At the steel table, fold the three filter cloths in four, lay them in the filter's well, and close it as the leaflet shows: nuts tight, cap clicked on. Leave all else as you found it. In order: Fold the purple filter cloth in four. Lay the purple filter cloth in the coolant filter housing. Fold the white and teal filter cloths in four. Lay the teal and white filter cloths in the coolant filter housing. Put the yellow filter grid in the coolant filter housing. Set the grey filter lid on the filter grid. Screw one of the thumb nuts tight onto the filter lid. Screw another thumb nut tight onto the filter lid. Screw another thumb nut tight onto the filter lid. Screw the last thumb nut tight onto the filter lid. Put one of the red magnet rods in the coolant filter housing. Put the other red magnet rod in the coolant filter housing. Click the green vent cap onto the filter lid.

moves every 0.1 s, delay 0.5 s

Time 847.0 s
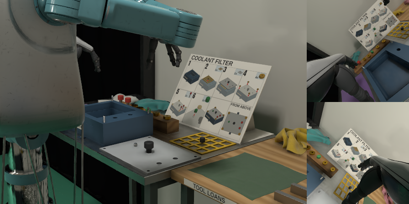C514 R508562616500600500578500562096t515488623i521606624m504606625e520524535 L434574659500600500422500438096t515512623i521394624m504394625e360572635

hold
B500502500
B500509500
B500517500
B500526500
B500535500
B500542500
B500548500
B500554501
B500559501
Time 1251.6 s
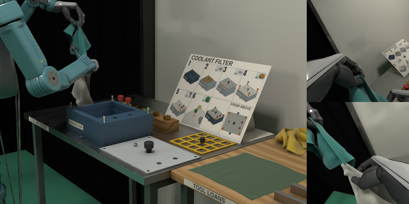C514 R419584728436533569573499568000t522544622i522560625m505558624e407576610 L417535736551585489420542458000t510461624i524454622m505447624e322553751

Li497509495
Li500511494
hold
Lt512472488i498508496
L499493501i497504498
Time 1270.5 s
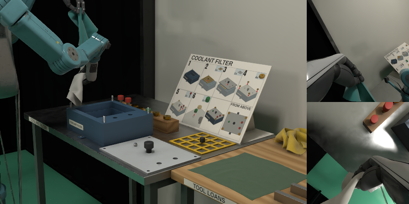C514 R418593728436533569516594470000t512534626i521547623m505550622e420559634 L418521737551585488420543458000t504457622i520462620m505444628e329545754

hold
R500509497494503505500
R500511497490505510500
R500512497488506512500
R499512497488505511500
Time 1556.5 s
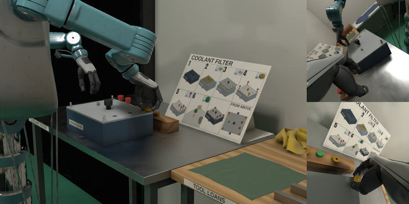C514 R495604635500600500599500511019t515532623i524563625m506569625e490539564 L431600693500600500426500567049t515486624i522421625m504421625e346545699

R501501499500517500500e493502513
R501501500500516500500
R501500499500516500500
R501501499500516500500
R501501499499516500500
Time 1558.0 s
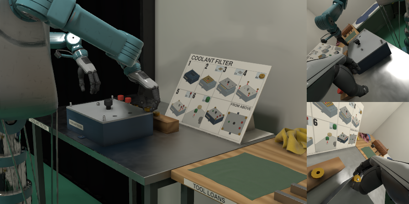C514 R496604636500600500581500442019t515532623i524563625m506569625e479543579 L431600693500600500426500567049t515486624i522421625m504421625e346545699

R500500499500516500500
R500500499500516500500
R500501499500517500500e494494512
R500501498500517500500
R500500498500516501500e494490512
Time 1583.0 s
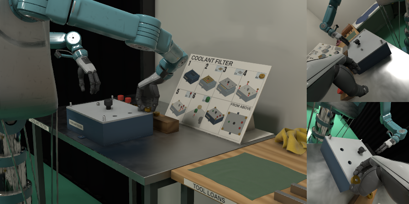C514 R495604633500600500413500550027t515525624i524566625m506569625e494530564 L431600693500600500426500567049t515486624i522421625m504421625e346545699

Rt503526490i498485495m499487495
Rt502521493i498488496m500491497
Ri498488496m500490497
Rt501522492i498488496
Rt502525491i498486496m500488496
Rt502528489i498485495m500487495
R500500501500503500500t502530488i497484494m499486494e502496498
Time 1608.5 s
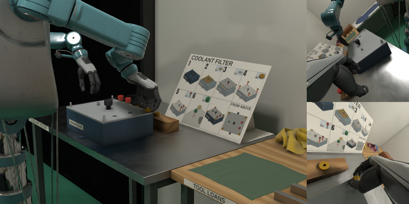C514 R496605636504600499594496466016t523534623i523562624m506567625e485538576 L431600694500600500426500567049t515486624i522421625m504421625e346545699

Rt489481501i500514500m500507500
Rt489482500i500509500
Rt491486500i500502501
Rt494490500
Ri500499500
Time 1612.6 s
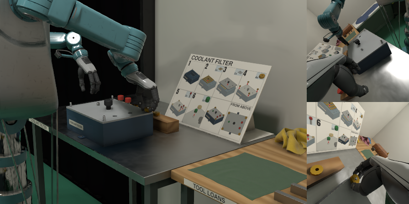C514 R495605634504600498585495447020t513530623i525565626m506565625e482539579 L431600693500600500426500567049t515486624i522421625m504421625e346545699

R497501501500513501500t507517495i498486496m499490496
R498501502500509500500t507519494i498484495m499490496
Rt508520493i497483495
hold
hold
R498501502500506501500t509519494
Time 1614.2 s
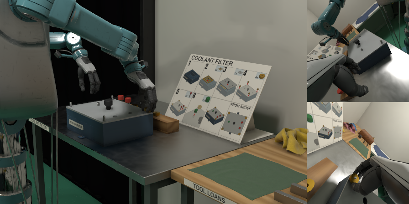C514 R494605634503600496557495418019t512531623i524567626m506563624e474540587 L431600693500600500426500567049t515486624i522421625m504421625e346545699

R502500504501514500500
R502500504501514500500
R502500504500509500500i496481494m500496499
hold
R502499503501501499500t514516495
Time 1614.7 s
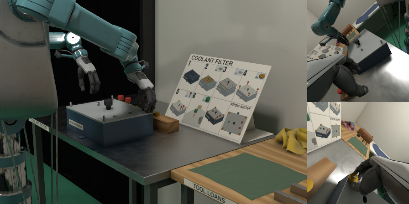C514 R494605634502600495553495416017t514532622i524568626m506560623e474539589 L431600693500600500426500567049t515486624i522421625m504421625e346545699

hold
R502500503t513515495i498482494m500497499
Rt513514496i498484495
R502498503t512513496m500498499
R503496503t512512496
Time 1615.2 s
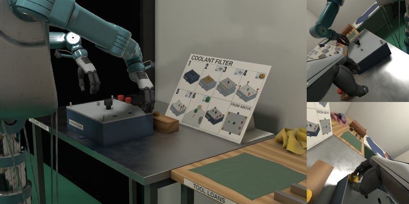C514 R494605634501600495538495408017t512532622i524568626m506560623e469538593 L431600693500600500426500567049t515486624i522421625m504421625e346545699

R503496503i497484495
Rt512511497
hold
Rt512512496i498483494
hold
hold
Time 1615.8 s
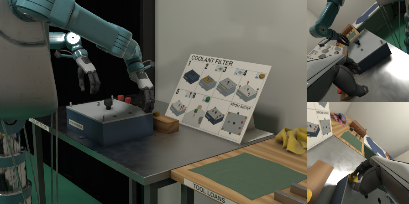C514 R494605634502600495538495408017t512532623i524568626m506561624e470538592 L431600693500600500426500567049t515486624i522421625m504421625e346545699

Rt506512496i498486496m500497499
Rt502504499i499495499m500499500
Rt499500500i500501500m500501500
Rt500499500i500501500m500501500
Rt500498500i500501500m500502500
Rt500497500i499502500m500502500
Rt500494500i499505499m500507499
Rt499489501i500509499m501513500
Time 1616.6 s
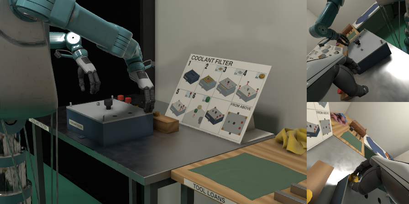C514 R494605634501600496538496408020t517530623i524569626m506562624e470538592 L431600693500600500426500567049t515486624i522421625m504421625e346545699

R500499501i500506500m501514500
Rt499493501i501502500m501508501
Rm500502500
hold
hold
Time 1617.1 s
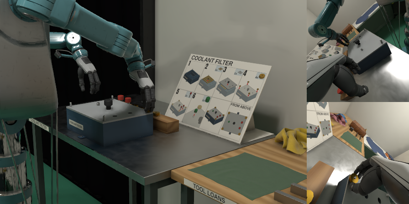C514 R494604635502600496538496407026t517528623i523572626m506566625e470538593 L431600693500600500426500567049t515486624i522421625m504421625e346545699

R501500499
R503500498
hold
hold
hold
R500496500502494501500t500501500i500499500m500498501e513497491
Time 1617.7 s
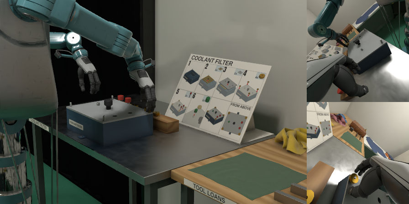C514 R494604635502600496538496407046t515517625i524577626m506578625e470538593 L431600693500600500426500567049t515486624i522421625m504421625e346545699

R500492500504487502500
R501491499503484502500
R501491499501484501500
R500492500500485500500
R500494501500485500500
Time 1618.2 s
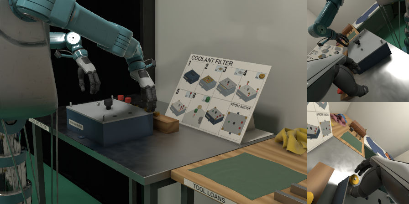C514 R495603634502600496539496408046t515517625i524577626m506578625e471538592 L431600693500600500426500567049t515486624i522421625m504421625e346545699

R501496501500483500500
R501497502500481500500
R502497504500481500500
R502497505500481501500
R503497506500481500500e508491494
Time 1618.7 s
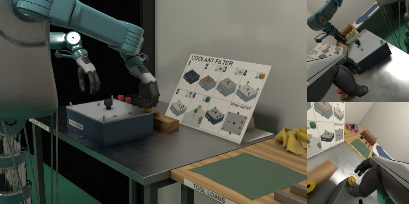C514 R495599635501600500563500422044t515517625i524577626m506576626e480536584 L431600693500600500426500567049t515486624i522421625m504421625e346545699

R503498507500481500500
R504498507500481500500
R504498508500481500500
R503499508500481500500
R503499508500481500500
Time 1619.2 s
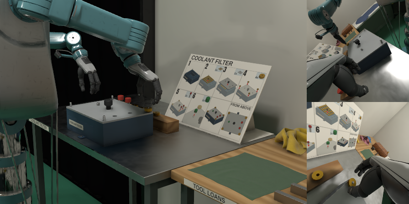C514 R496597636500600500586500449044t515517625i524577626m506576626e484534580 L431600693500600500426500567049t515486624i522421625m504421625e346545699

R503500508500481500500
R504500508500481500500e507492492
R503500508500481501500
R504500509500481500500
R504501510501481500500
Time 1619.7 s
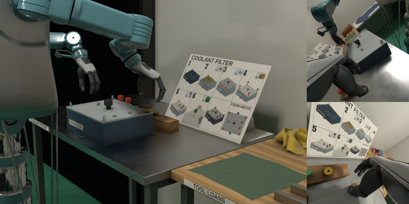C514 R498596640500600500598500478044t515517625i524577626m506576626e488530576 L431600693500600500426500567049t515486624i522421625m504421625e346545699

R503501511501481500500
R504501510500481500500
R504501510500481500500
R504501511500481500500e503495495
R503501511500480500500e503494496
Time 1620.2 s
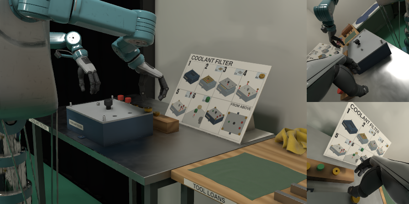C514 R500596645500600500598500517044t515517625i524577626m506576626e491527573 L431600693500600500426500567049t515486624i522421625m504421625e346545699

R503502510501480500500e503495496
R503503509501481501500
R503502508500481501500
R502502507500481500500
R501502507501481500500
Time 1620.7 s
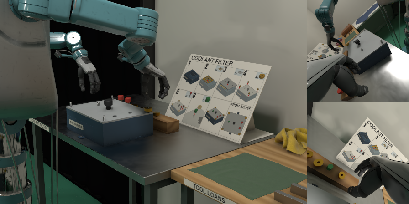C514 R501597651501600499586500551044t515517625i524577626m506576626e493526570 L431600693500600500426500567049t515486624i522421625m504421625e346545699

R502502506500481500500
R501503504500482500500
R500504503500484500500
R500506503500484500500
R500508503500484500500e499498505
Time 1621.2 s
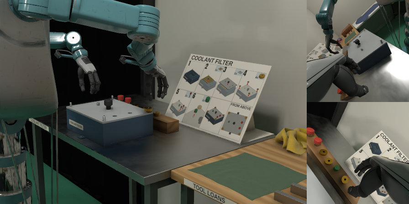C514 R503598655500600500565500576044t515517625i524577626m506576626e494524568 L431600693500600500426500567049t515486624i522421625m504421625e346545699

R501509503500484500500
R501509503500484500500
R500510503500484500500
R500511502500484500500
R500512501500484500500
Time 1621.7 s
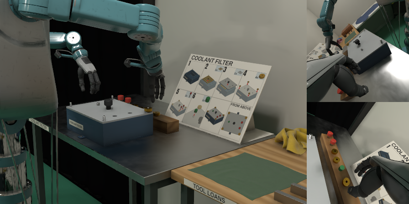C514 R503600658500600500537500593044t515517625i524577626m506576626e494523568 L431600693500600500426500567049t515486624i522421625m504421625e346545699

R500512501500485500500
R500508501500490500500
R500503500
hold
hold
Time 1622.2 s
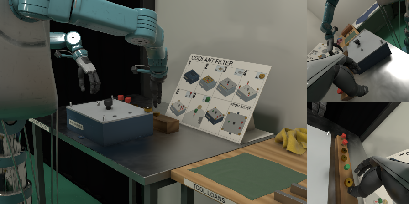C514 R503605659500600500509500600044t515517625i524577626m506576626e492527571 L431600693500600500426500567049t515486624i522421625m504421625e346545699

R498507500501500500500
R497513500
R498514500
R500511501i500499500
R500509500
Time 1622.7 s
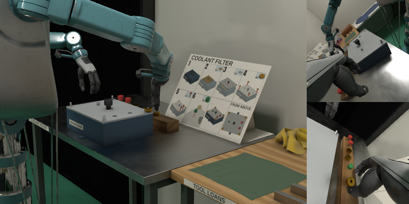C514 R503609659500600500494500600044t515517625i524577626m506576626e490532572 L431600693500600500426500567049t515486624i522421625m504421625e346545699

R500506500
hold
hold
hold
R500500500t500501500m500499500
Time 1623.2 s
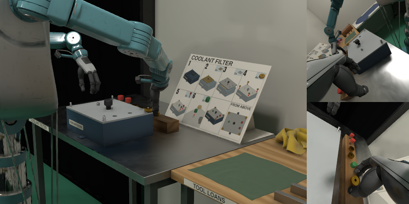C514 R502614659500600500494500600044t515517625i524576626m506576626e487536573 L431600693500600500426500567049t515486624i522421625m504421625e346545699

hold
Rt500506500i500494500m500494500
Rt500511500i500488500m500489500
Rt500512500i500488500m500488500
Rt500505499i499497499m500497499
Rt501512497i499495498m500494497
Rt501519494i499493498m499491496
Rt501516495i499493498
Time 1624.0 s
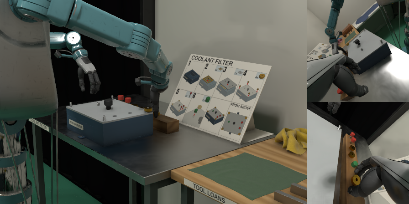C514 R502616659500600500494500600043t515518625i524576626m506575626e487537574 L431600693500600500426500567049t515486624i522421625m504421625e346545699

Rt500512497i499494499m500492498
Rm500491497
hold
hold
R500497500
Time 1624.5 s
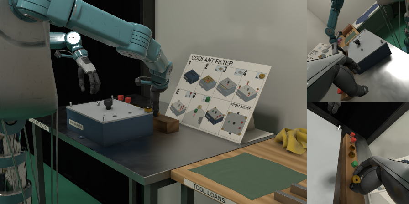C514 R502616659500600500494500600022t516529624i524565625m506567625e487537574 L431600693500600500426500567049t515486624i522421625m504421625e346545699

R500494500
R500491500
R500489500
R500486500e507487498
R501485500
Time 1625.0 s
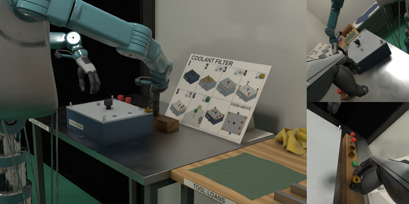C514 R502616659500600500494500600022t516528624i524564625m506566625e487537574 L431600693500600500426500567049t515486624i522421625m504421625e346545699

R500490500
hold
Rt499514496
Rt500516495i499494498m500491496
R500498500500499500500t500519494i499493498m500489496
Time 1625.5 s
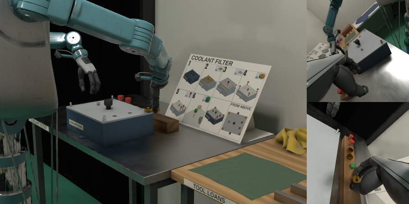C514 R502611659500600500494500600022t516528624i524564625m506566625e489533572 L431600693500600500426500567049t515486624i522421625m504421625e346545699

R500493500500493500500
R500487500500486500500
R500485499500483500500
R499485499500482500500
R499487498500482500500
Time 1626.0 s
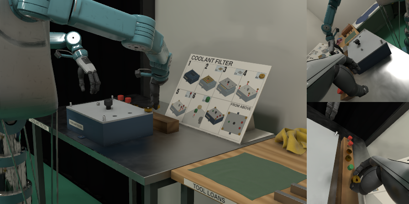C514 R502608659500600500494500600022t515529624i524564625m506566625e490531572 L431600693500600500426500567049t515486624i522421625m504421625e346545699

R499488498500481500500
R498490497500481500500
R496491496500481500500
R495492494499481500500
R494493492499481500500
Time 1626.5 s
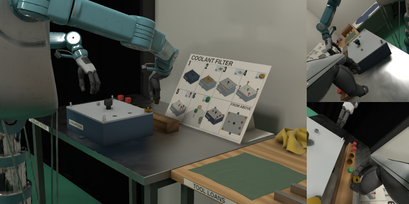C514 R502602659500600501471500596021t515529624i524563625m506567626e490531573 L431600693500600500426500567049t515486624i522421625m504421625e346545699

R493494491500481500500
R492494490500481500500
R491495490500480500500
R492497489499480500500
R491498489499481500500
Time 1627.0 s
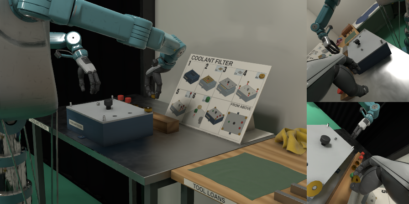C514 R501597657500600501440499580021t515529624i524563625m506567626e486530579 L431600693500600500426500567049t515486624i522421625m504421625e346545699

R490498488500481500500
R489498486500481500500
R488498484499481500500e505496494
R487499484499481500500t501512497i499497499m500491497
R487499483500481500500t501513496i499496498m500491496
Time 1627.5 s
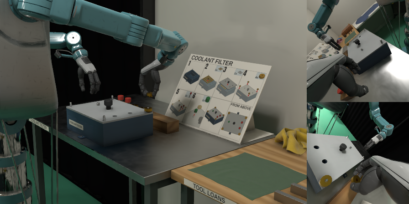C514 R497594651500600501415499553021t515529624i524563625m506567626e483529584 L431600693500600500426500567049t515486624i522421625m504421625e346545699

R486499482500481500500t501512497i499496499
R486499481500481500500
R486499482500481500500
R485499482500481500500
R485499481499481500500t501515496
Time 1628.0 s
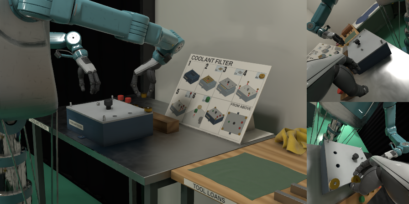C514 R491593644500600500402500521021t515529624i524563625m506567626e485528583 L431600693500600500426500567049t515486624i522421625m504421625e346545699

R485499481499481500500t501517494i499494498m499490496e505496494
R486499482500481500500t501519494i499493498m499489496
R486499483500481501500
R487500484499480501500
R487500485499480500500t501515496i499495499m500490497
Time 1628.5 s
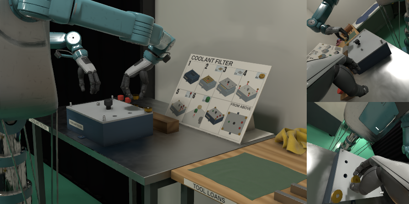C514 R484593635500600501401501489022t515528624i523564625m506566625e489528576 L431600693500600500426500567049t515486624i522421625m504421625e346545699

R488499486500481500500t501512497i500497499m500492497
R489499487500481500500
R490500488500481500500t500512497
R490500489499481500500t500513497i499496499m500491497e500496503
R491500489499482500500t500516495i499495498m500490496e500495503
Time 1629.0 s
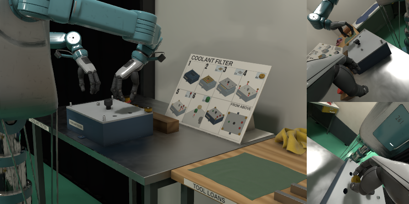C514 R476593625500600501413500451021t515529624i524563625m506566625e491527573 L431600693500600500426500567049t515486624i522421625m504421625e346545699

R491500490500481500500t500514496i499496499m500491497
R491501490500481500500t500512497m500492497
R491501490499481500500
R491501491499481500500e499495504
R491501491500481500500e500488507
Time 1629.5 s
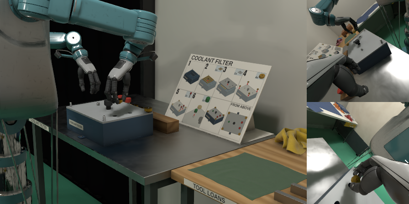C514 R470593618500600501435501424022t516529624i524564625m506566625e491526573 L431600693500600500426500567049t515486624i522421625m504421625e346545699

R492501491500481500500e500489506
R493501491500482500500t500515496i499495499m500491497e499494505
R493502492500482500500t500513496i499496499
R492502493500481501500
R493502494499481500500e497490509
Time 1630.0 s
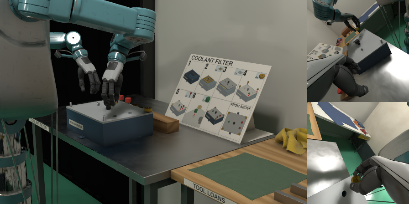C514 R466593613500600500463500407022t515529624i524564625m506566625e491525574 L431600693500600500426500567049t515486624i522421625m504421625e346545699

R494502494499481500500e497486510
R494502494500481500500e497491508
R495502494500482500500
R497501496500489500500t499512497
R499500499
